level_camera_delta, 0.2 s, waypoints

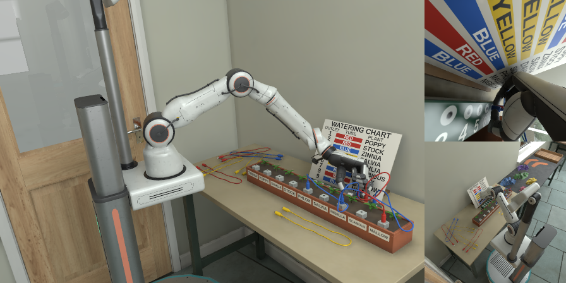R 503 717 1245, -3 69 -72, 100 0 -4, 4, tips 22 47 155, 26 81 158, 10 63 89, -14 61 80, -31 59 73. Base. Camera 1558, -3 33 94, 100 10 0

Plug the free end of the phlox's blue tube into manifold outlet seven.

R500496500500499499507t502496500i498511498m499499514r500496511l501497508 B499500500
